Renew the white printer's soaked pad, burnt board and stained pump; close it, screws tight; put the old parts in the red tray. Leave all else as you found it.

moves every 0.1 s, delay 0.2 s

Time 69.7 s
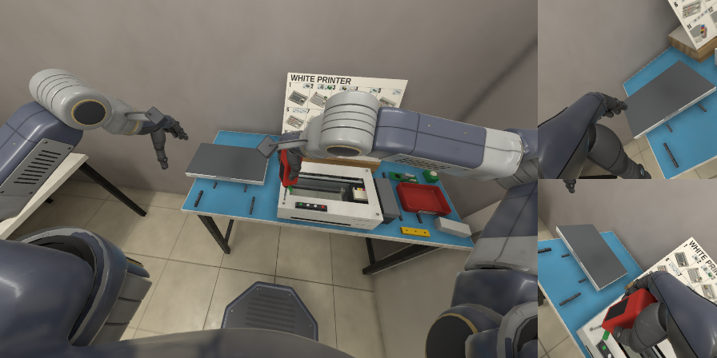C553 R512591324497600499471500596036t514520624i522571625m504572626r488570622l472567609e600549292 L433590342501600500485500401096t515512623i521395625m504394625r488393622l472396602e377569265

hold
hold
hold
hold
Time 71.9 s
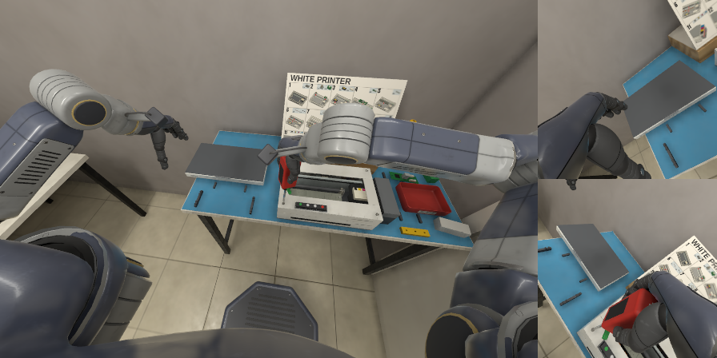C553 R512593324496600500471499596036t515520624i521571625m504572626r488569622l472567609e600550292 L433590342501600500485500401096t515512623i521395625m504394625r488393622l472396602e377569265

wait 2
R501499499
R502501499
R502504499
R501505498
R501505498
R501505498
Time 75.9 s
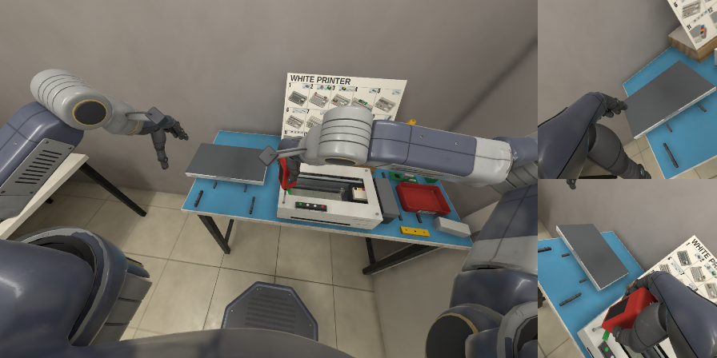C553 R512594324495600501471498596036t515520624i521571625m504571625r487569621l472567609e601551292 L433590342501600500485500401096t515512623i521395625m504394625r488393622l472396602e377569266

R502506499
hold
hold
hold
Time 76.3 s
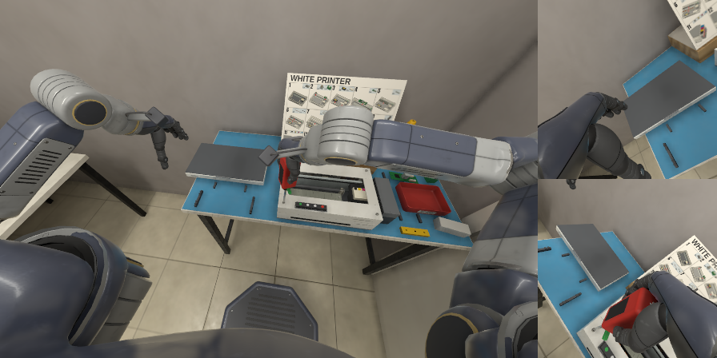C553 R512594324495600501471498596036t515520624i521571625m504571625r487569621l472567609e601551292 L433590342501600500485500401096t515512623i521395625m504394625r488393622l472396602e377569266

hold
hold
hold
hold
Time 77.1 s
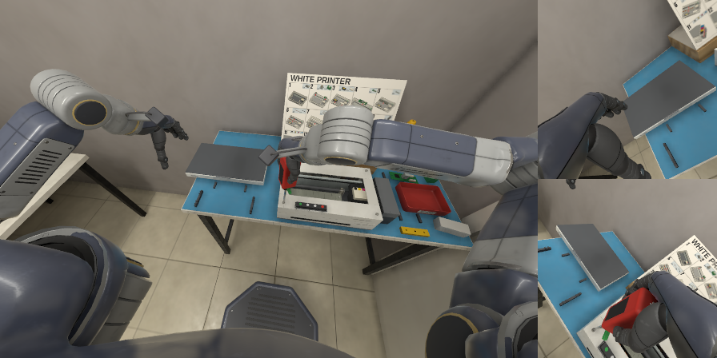C553 R512594324495600501471498596036t515520624i521571625m504571625r487569621l472567609e601551292 L433590342501600500485500401096t515512623i521395625m504394625r488393622l472396602e377569266

hold
hold
hold
hold
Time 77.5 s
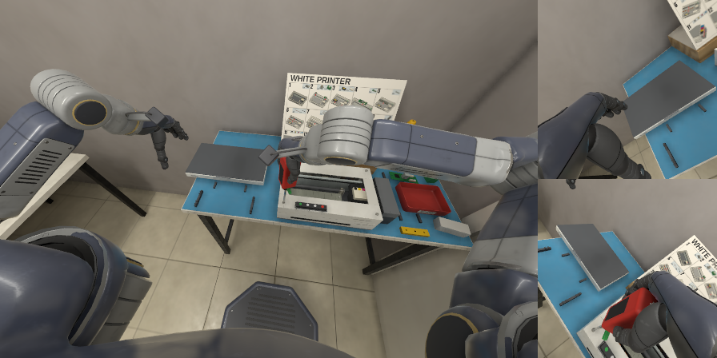C553 R512594324495600501471498596036t515520624i521571625m504571625r487569621l472567609e601551292 L433590342501600500485500401096t515512623i521395625m504394625r488393622l472396602e377569266

hold
hold
hold
hold
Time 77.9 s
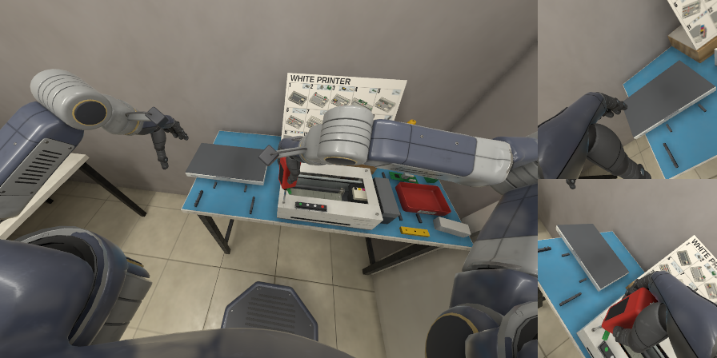C553 R512594324495600501471498596036t515520624i521571625m504571625r487569621l472567609e601551292 L433590342501600500485500401096t515512623i521395625m504394625r488393622l472396602e377569266

hold
hold
hold
hold
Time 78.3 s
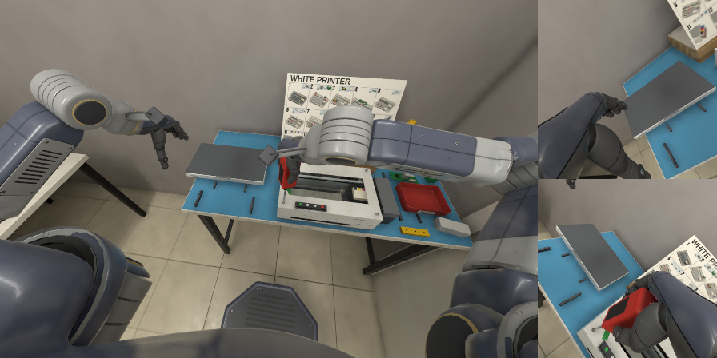C553 R512594324495600501471498596036t515520624i521571625m504571625r487569621l472567609e601551292 L433590342501600500485500401096t515512623i521395625m504394625r488393622l472396602e377569266

hold
hold
hold
hold
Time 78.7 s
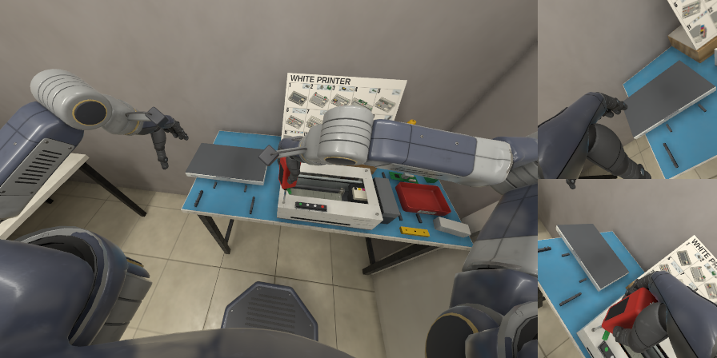C553 R512594324495600501471498596036t515520624i521571625m504571625r487569621l472567609e601551292 L433590342501600500485500401096t515512623i521395625m504394625r488393622l472396602e377569266

hold
hold
hold
hold
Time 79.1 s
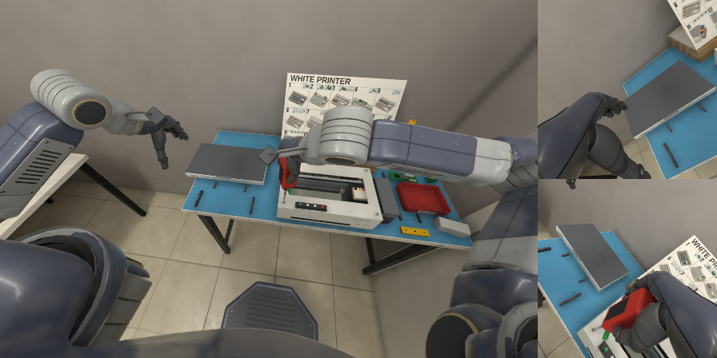C553 R512594324495600501471498596036t515520624i521571625m504571625r487569621l472567609e601551292 L433590342501600500485500401096t515512623i521395625m504394625r488393622l472396602e377569266

hold
hold
hold
hold
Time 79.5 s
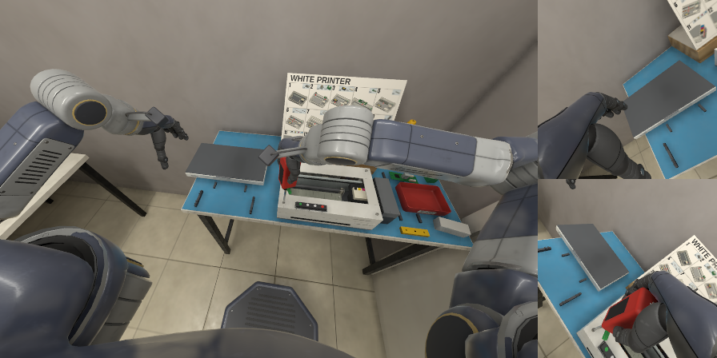C553 R512594324495600501471498596036t515520624i521571625m504571625r487569621l472567609e601551292 L433590342501600500485500401096t515512623i521395625m504394625r488393622l472396602e377569266

hold
hold
hold
hold
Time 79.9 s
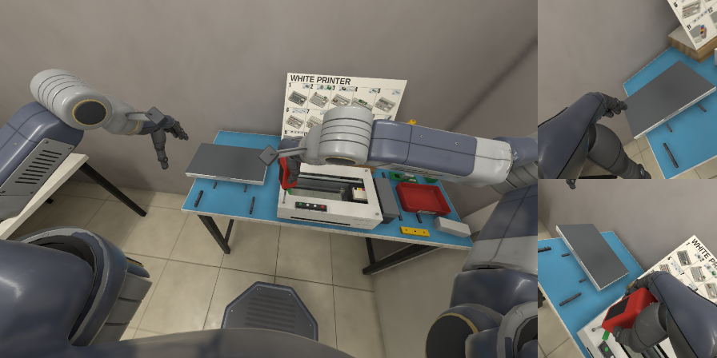C553 R512594324495600501471498596036t515520624i521571625m504571625r487569621l472567609e601551292 L433590342501600500485500401096t515512623i521395625m504394625r488393622l472396602e377569266

hold
hold
hold
hold
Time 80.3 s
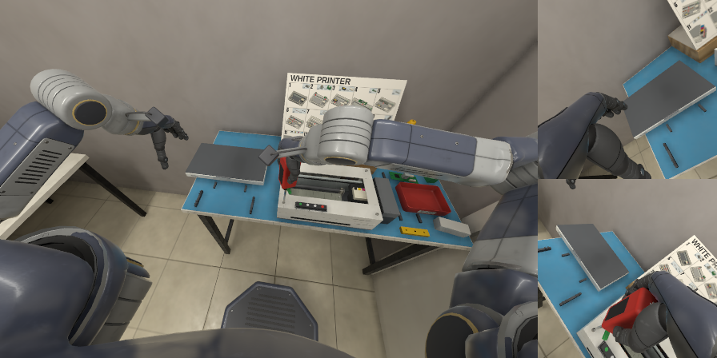C553 R512594324495600501471498596036t515520624i521571625m504571625r487569621l472567609e601551292 L433590342501600500485500401096t515512623i521395625m504394625r488393622l472396602e377569266

hold
hold
hold
hold
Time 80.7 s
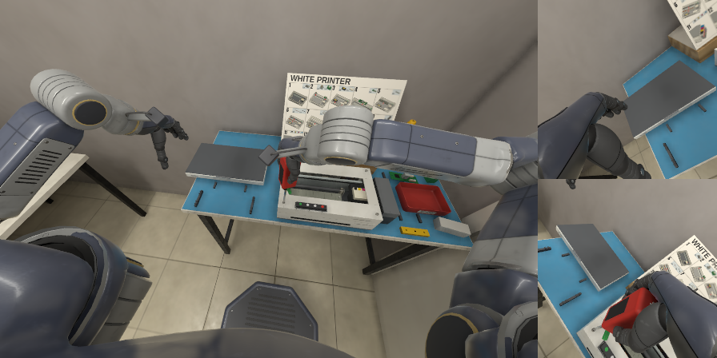C553 R512594324495600501471498596036t515520624i521571625m504571625r487569621l472567609e601551292 L433590342501600500485500401096t515512623i521395625m504394625r488393622l472396602e377569266

hold
hold
hold
hold
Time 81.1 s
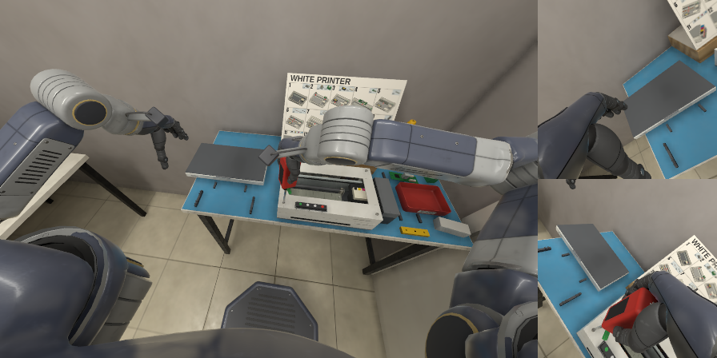C553 R512594324495600501471498596036t515520624i521571625m504571625r487569621l472567609e601551292 L433590342501600500485500401096t515512623i521395625m504394625r488393622l472396602e377569266

R501503498
R501500498
R501498498
R501496498
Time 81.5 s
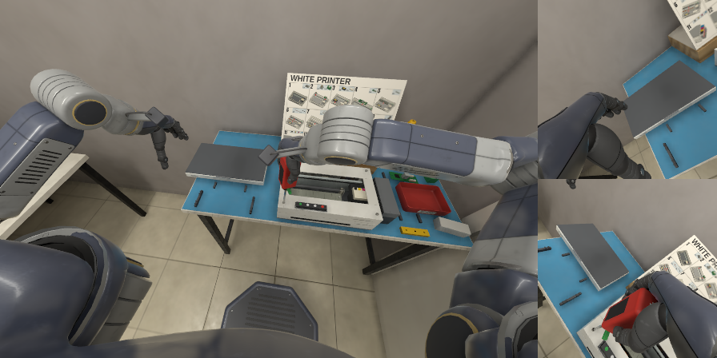C553 R512594324496600500471499596036t515520624i521571625m504571625r487569621l472567609e601551292 L433590342501600500485500401096t515512623i521395625m504394625r488393622l472396602e377569266

R501492498
R503488499
R513481503500502500500
R526477507500504500500
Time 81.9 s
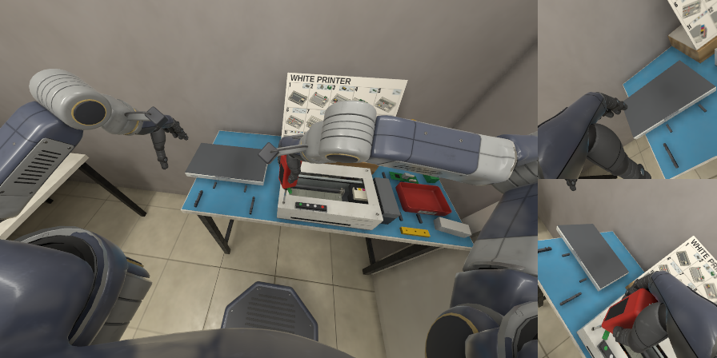C553 R512592324496600500471499596036t515520624i521571625m504572625r487569621l472567609e601551292 L433590342501600500485500401096t515512623i521395625m504394625r488393622l472396602e377569265

R538484512500505500500e524499477
R547495515500506500500e527506472
R549501516500507500500e528510470
R549502515500507500500e523510471
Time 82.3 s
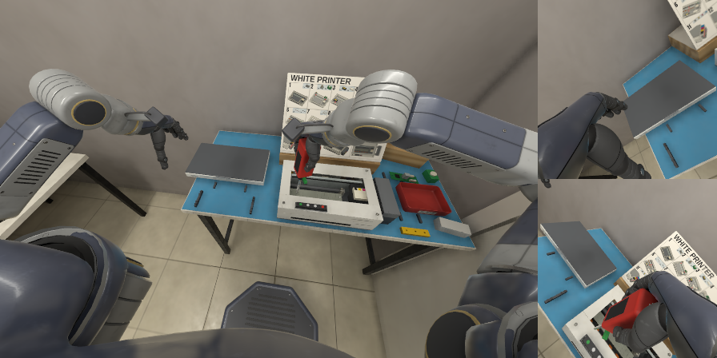C553 R525585328496600500477499597036t515520624i521571625m504572625r487569621l472567609e607549285 L433590342501600500485500401096t515512623i521395625m504394625r488393622l472396602e377569265

R549502515500507499500e519510473
R548501516501507499500e516511475
R548501516501507500500e514508475
R549501516500507500500
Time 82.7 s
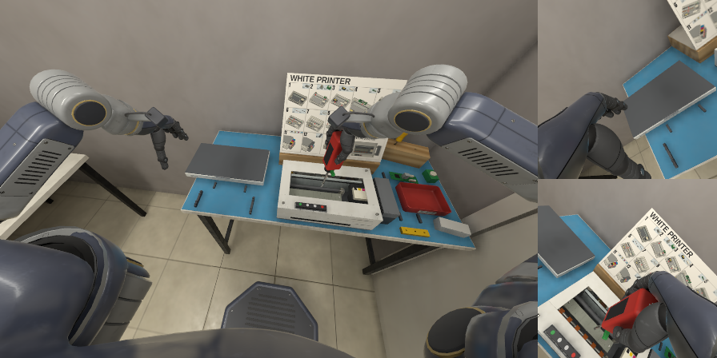C553 R546586336496600500487499599036t515520624i521571625m504572625r487569621l472567609e618554272 L433590342501600500485500401096t515512623i521395625m504394625r488393622l472396602e377569265

R549501515500507499500
R548501515500508499500
R548501516500508500500e505506488
R548501516501507500500e505504489
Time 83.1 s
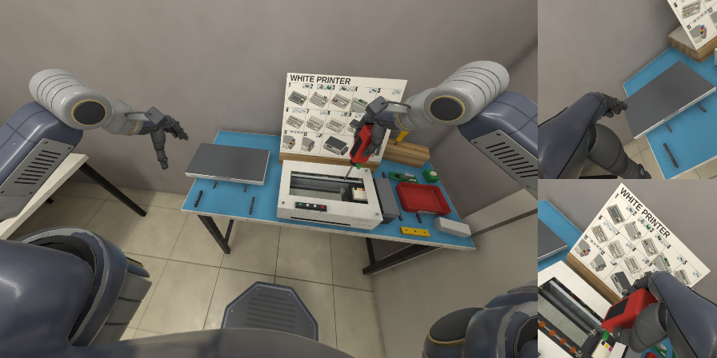C553 R568587343497600501498499600036t515520624i521571625m504572625r487569621l472567609e623558262 L433590342500600500485500401096t515512623i521395625m504394625r488393622l472396602e376569265

R548501515501507499500e503502492
R548501515500507499500e501502497
R548500516500507500500e500502500
R547501516501507500500e500502500
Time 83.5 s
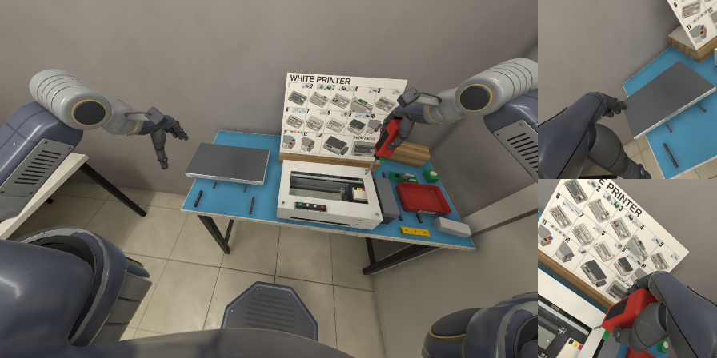C553 R589589351497600501509499600036t515520624i521571625m504572625r487569621l472567609e625560257 L433590342500600500485500401096t515512623i521395625m504394625r488393622l472396602e376569265

R547501516501507499500t502528493i499484496m499492498r501498500e499500503
R548501516500507499500e498498506
R547500515500507499500
R547500515501507499500
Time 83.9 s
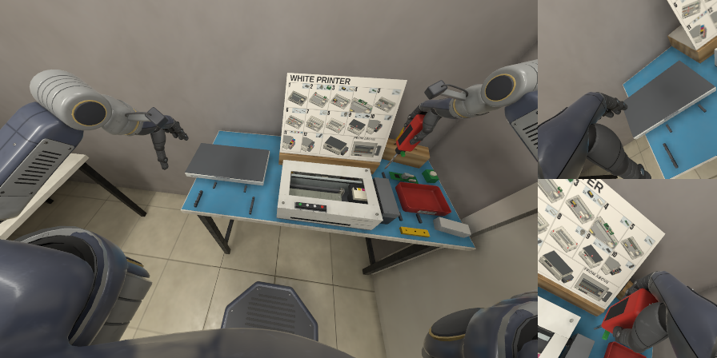C553 R611590358497600502520499598036t515520624i521571625m504572625r488570622l472567609e624561257 L433590342500600500485500401096t515512623i521395625m504394625r488393622l472396602e376569265

R547500516501507499500
R547501516500507499500
R547500516501507499500e489493523 Le500501501
R544499515501507499500e487490525
